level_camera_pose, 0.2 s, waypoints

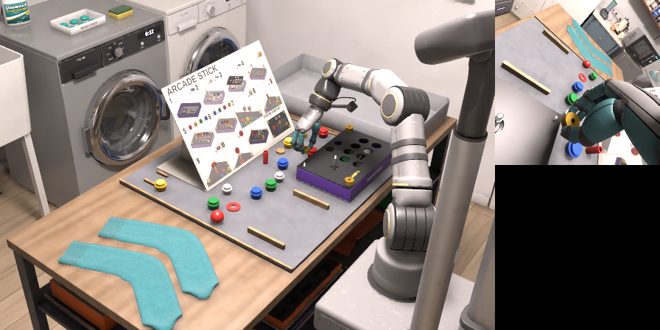R 166 914 1457, 0 100 0, -79 0 -61, 18, tips 12 23 104, 18 53 105, 3 53 105. Base. Camera 1023, 0 55 83, 100 -1 0
R542729614500600500421500439018t500500500i500500500m500500500 B500500500

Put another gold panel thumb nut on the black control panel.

R541731610500600500423500437003t501512497i500492497m500496499
